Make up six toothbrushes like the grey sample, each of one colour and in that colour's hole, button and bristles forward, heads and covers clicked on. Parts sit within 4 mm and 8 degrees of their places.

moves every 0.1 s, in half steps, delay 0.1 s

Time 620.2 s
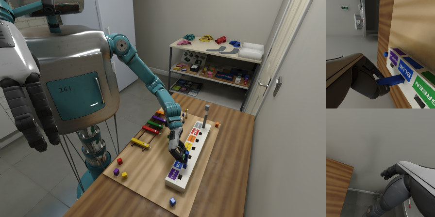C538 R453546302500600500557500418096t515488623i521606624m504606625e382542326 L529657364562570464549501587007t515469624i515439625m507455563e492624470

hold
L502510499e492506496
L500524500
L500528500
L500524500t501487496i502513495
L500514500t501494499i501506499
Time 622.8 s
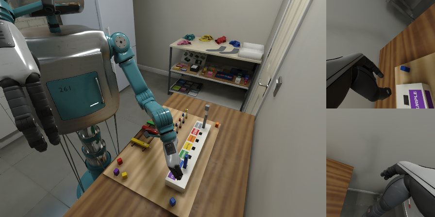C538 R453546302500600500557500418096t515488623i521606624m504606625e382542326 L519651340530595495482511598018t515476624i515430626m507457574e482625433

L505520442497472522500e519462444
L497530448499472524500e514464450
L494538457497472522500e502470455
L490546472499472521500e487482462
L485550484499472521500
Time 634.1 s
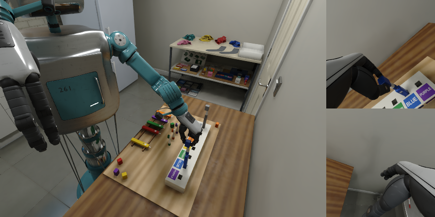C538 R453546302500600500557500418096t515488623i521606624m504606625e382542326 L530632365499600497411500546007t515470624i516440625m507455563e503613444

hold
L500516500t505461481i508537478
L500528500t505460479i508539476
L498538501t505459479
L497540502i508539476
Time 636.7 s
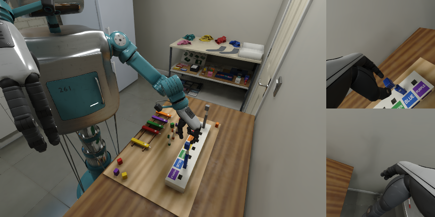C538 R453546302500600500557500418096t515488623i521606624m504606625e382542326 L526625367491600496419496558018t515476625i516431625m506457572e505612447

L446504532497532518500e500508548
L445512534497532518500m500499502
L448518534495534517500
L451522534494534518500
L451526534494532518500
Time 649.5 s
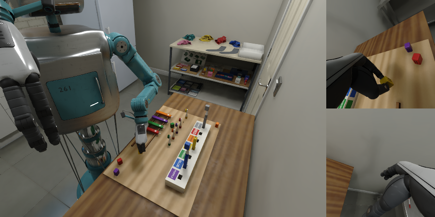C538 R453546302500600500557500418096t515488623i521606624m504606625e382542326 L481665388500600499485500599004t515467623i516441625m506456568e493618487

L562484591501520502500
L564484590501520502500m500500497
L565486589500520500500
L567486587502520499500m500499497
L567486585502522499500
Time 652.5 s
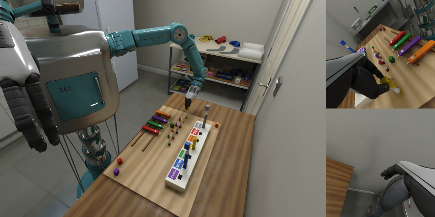C538 R453546302500600500557500418096t515488623i521606624m504606625e382542326 L544658462497600498545504589004t515467623i516441625m506455563e520554479

hold
hold
L500514500
L500526500e497528522
L501532502t506464483e495536529
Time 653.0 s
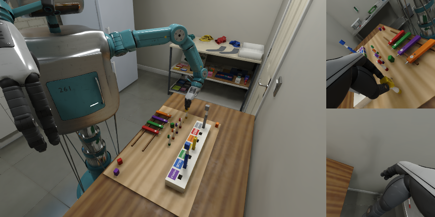C538 R453546302500600500557500418096t515488623i521606624m504606625e382542326 L544661462497600498546503589004t515467623i516441625m506455563e520557481

Re503502500 L501530502e493536526
Re503504500 L497528500498500501500e491536527
L500528503500500500500e486536531
L501526507t504465483e492528522
Le494516512
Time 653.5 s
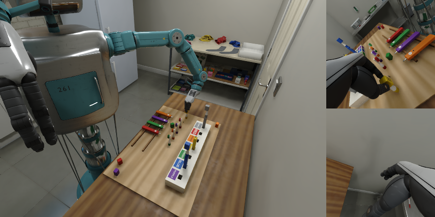C538 R452546302500600500557500418096t515488623i521606624m504606625e382543326 L545665462497600497546504589004t516467624i516442625m506455563e518564488

hold
L497518505
hold
hold
L498500504
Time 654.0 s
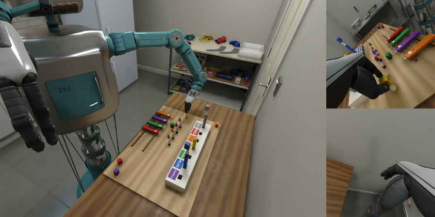C538 R452546302500600500557500418096t515488623i521606624m504606625e382543326 L545665462497600497546504589004t515467623i516442625m506455563e518564489

L496480501
L495464484
L495452465
L495456435
L496466408
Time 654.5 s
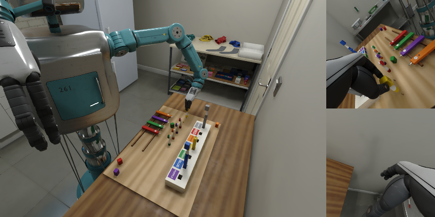C538 R453546303500600500557500418096t515488623i521606624m504606625e383543326 L544657457497600497545504589004t515468624i516442625m506455563e517557489

L498470394
L497468393
L494462393500498500500
L495458394
L498454397
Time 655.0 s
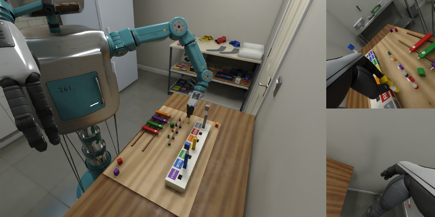C538 R453546302500600500557500418096t515488623i521606624m504606625e382543326 L543648430497600498545503589004t515468624i516442625m506455563e520549477

L499448399498500501500e502468435
L500444403e496464434
L501440405
L503440408
L506448414
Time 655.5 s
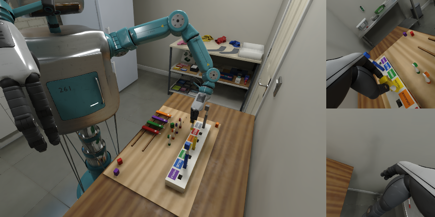C538 R453546302500600500557500418096t515488623i521606624m504606625e382543326 L542632401496600498545504589004t515468624i516442625m506455563e519538457

L509470431
L511492453
L507502477
hold
hold
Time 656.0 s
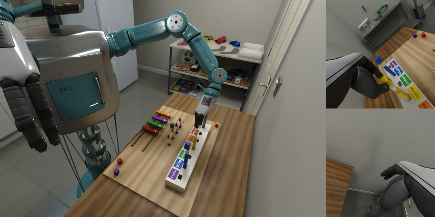C538 R453546302500600500557500418096t515488623i521606624m504606625e382543326 L544629390496600498545504589004t515468624i516442625m506455563e518538448

hold
L501500502499498498500
L503502500496498495500
L501506502496498495500
L501510502
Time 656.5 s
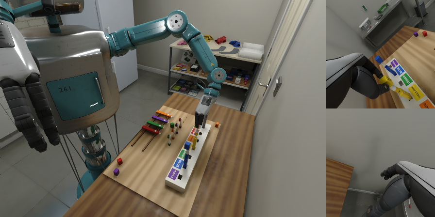C538 R453546302500600500557500418096t515488623i521606624m504606625e382543326 L544629390498600496544504590004t515468624i516442625m506455563e518538449

L501512502
L500510500
hold
hold
L501516502t505464482
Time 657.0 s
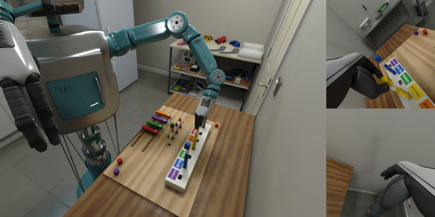C538 R453546302500600500557500418096t515488623i521606624m504606625e382543326 L544631390499600496544505590004t515468624i516442625m506455563e519539450

L501530502
L501538504
L501540504
L501540507
hold
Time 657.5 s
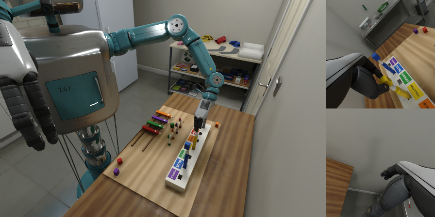C538 R453546303500600500557500418096t515488623i521606624m504606625e382543326 L544634390499600494543505590004t515467623i516441625m506455563e520543449

hold
L501514507
L501500504t503473488i505528486
L501498502t501490497i501510497
L498500501t500501500i500499500
hold
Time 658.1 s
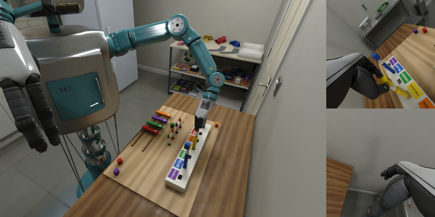C538 R453546302500600500557500418096t515488623i521606624m504606625e382543326 L545634390499600496544505590006t514469624i516441625m506455563e519541450

Lt500501500i500498500
Lt500501500i500498500
L502496499
L500480500500498500500
L497456500
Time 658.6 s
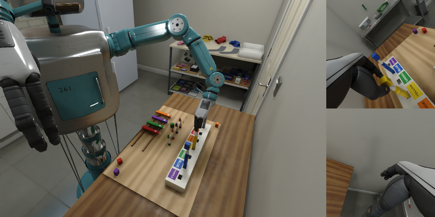C538 R453546302500600500557500418096t515488623i521606624m504606625e382543326 L544633391499600496543504590009t514470624i516438625m506455562e519540450

L496428501502496499500i500499500m500501505
L494408502502494499500i499499500m500502507e477438526
L492396506503494500500t501500501i499499500m500501504e474440538
L487396510503494500500m500502504e475448548
L480398516503494500500m500501504e468448553
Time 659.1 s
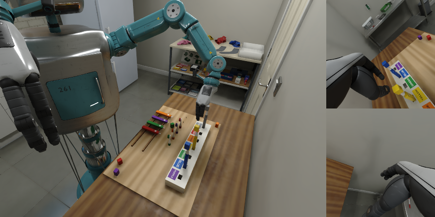C538 R453546302500600500557500418096t515488623i521606624m504606625e382543326 L543612391500600497539503592009t515471624i515436625m506456568e513526458

L471404521503494500500m500501504e466452557
L458422531503494500500e460454560
L444448539503494500500m500499502e460462565
L435490547503494500500e467476567
L432526549
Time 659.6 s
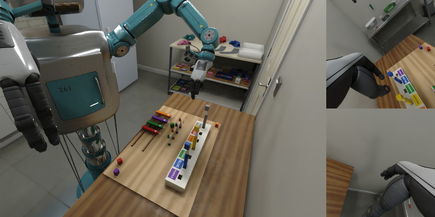C538 R453546302500600500557500418096t515488623i521606624m504606625e382543326 L534592398500600499534501594009t515471625i515436625m506458572e505516471

L435556547503496500500m500499501
L441576542503494500500
L451586534
L460586530
L473574521
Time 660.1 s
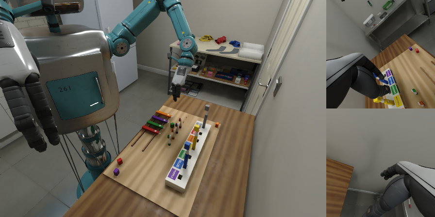C538 R453546302500600500557500418096t515488623i521606624m504606625e382543326 L518607410500600500530500595009t515470625i515436625m506457574e502516483

L486554511
L494528505
L498510501
hold
hold
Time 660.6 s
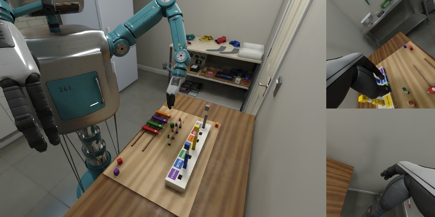C538 R453546302500600500557500418096t515488623i521606624m504606625e382543326 L514619413500600500530500595009t515470625i515436625m506456574e506522483

hold
L499498493497500500500
L501496479490498497500
L505492461481498495500e509522511
L510488441471494492500e514534514
L515482429463490489500e519546521
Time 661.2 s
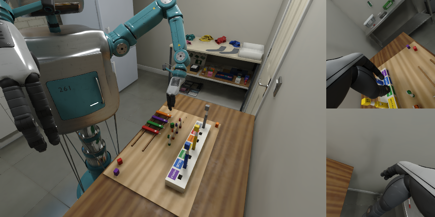C538 R453546302500600500557500418096t515488623i521606624m504606625e382543326 L515618407503600490529508595009t515470625i515436625m506456574e508526485

L523476423460484486500e523560525
L534470427461478483500e522570528
L544470437465470482500e520580528
L551476455474464483500e516594530
L553490476486462488500e512604531
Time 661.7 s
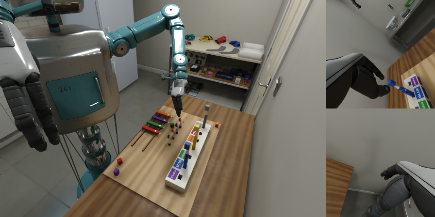C538 R453546302500600500557500418096t515488623i521606624m504606625e382543326 L524611387521590461514536592009t515470625i515436625m506456574e514545492

L548504500499462493500e505608529
L533522522513466500500e497612528
L518532539523476507500e489610524
L504534550532486511500e482604519
L495532558535498515500e479594512
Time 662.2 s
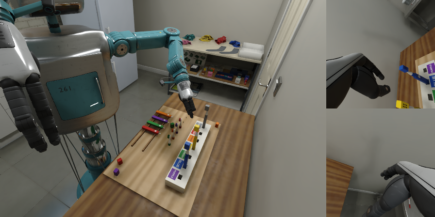C538 R453546302500600500557500418096t515488623i521606624m504606625e382543326 L533614391531592477487528595009t515470625i515436625m506456574e512572498

L478524556536512520500e481580505
L463518553531524524500e480572498
L452512549524534524500e479566496
L447506542517540522500e481556492
L449500535511540520500e484548490
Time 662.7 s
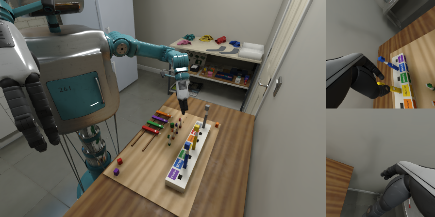C538 R453546302500600500557500418096t515488623i521606624m504606625e382543326 L524620406512599498503501600009t515470625i515436625m506456574e506592498

L456494528505536516500e487538490
L466494522502530512500e489528493
L478496515501522507500e495516494
L489498509501512504500e499508496
hold
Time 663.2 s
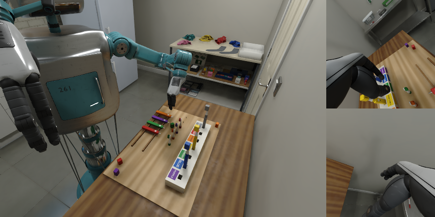C538 R453546302500600500557500418096t515488623i521606624m504606625e382543326 L514619412500600500530500595009t515470625i515436625m506456574e504599496

L500500500
hold
hold
L497516502502500506500t500504500i500496500
L491536505506502513500t500505500i500494500
L479558512509506521500t500505500i500495500
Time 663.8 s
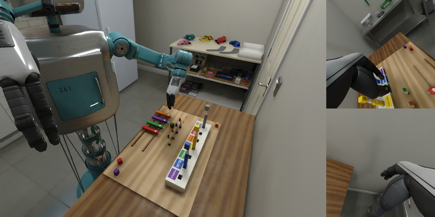C538 R453546302500600500557500418096t515488623i521606624m504606625e382543326 L514620413499600500531500595010t515471625i515435625m506456574e504599496

L468572518512508528500
L462578523512508531500
L459578525513506533500
L458578528513506533500
L458578528513508533500
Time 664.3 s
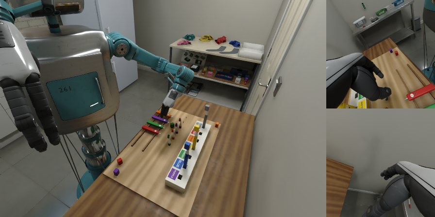C538 R453546302500600500557500418096t515488623i521606624m504606625e382543326 L503640419471595513537498593018t515476625i515430625m506456574e498607497

L460580527514508530500
L460580527514508530500
L463580524514508530500
L466578522512508531500
L477566516510506525500
